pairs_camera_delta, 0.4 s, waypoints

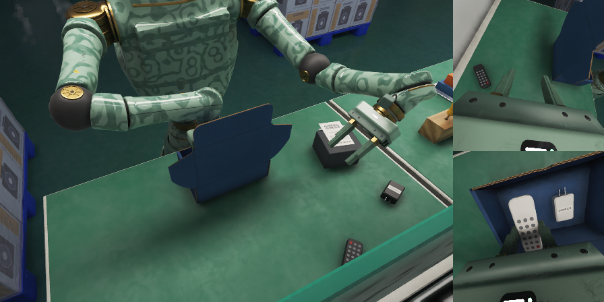R -48 25 853, 0 68 73, 91 -31 29, 39. L 285 1 699, -69 68 25, -43 -65 62, 54. Base. Camera 1536, -1 -68 -73

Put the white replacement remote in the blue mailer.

R: position x=+1 y=+42 z=+46 rotation rx=+0.0 ry=+0.1 rz=-0.1 grip=-13 | L: position x=+0 y=+0 z=+0 | base forward=+0 left=+0 turn_left=+0.0
